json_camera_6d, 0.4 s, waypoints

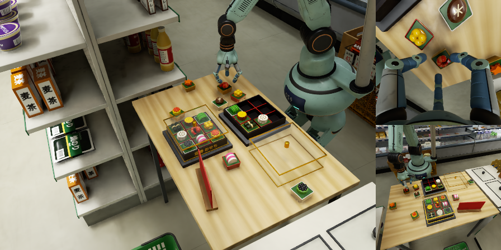R 179 -214 1453, 9 74 67, -82 -32 47, 54, tips 0 -35 146, 30 17 146, -30 18 147. Base. Camera 927, -10 -73 -67
{"arm": {"position": [0.179, -0.214, 1.453], "rotation": [-0.560, 0.593, -0.579, -0.823, -0.321, 0.468], "gripper": 0.054, "thumb": [0.000, -0.035, 0.146], "index": [0.030, 0.017, 0.146], "middle": [-0.030, 0.018, 0.147]}, "base": [0.000, 0.000, 0.000]}

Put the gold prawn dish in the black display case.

{"arm": {"position": [0.169, -0.218, 1.482], "rotation": [-0.476, 0.623, -0.621, -0.875, -0.267, 0.403], "gripper": 0.054, "thumb": [0.000, -0.035, 0.146], "index": [0.030, 0.017, 0.146], "middle": [-0.030, 0.018, 0.146]}, "base": [0.000, 0.000, 0.000]}
